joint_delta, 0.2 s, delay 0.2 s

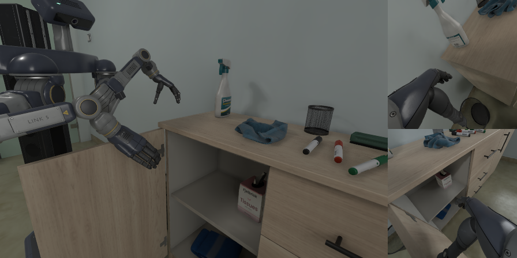R joints 89 76 -91 135 70 -60 78, 367 -168 305, -3 63 -78, 94 -25 -24, 96, tips 15 -24 116, 21 117 117, 4 118 118, -12 119 114, -28 115 93. L joints -63 86 50 126 -86 -97 -38, 390 201 429, 0 0 -100, -94 -34 0, 96, tips 15 12 123, 21 -106 124, 4 -106 125, -13 -107 122, -28 -104 102. Torso joints 321. Camera 594 -803 590, -6 96 -29, 100 7 2

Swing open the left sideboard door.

R498495496503504502496500t500500500m500499501r500500500l500500500
